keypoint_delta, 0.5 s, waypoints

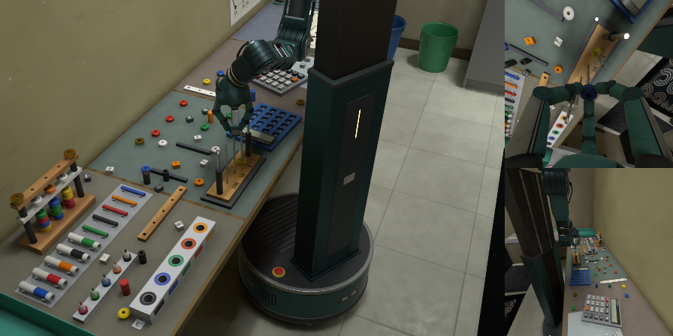R -47 827 1179, 0 100 0, 91 0 -41, 22, tips 0 -19 151, 16 10 151, -17 10 151. Base. Camera 1008, 0 63 77, 100 0 0

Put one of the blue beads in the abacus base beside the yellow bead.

R496554500516500495489500507t500511495i485491492m516491492
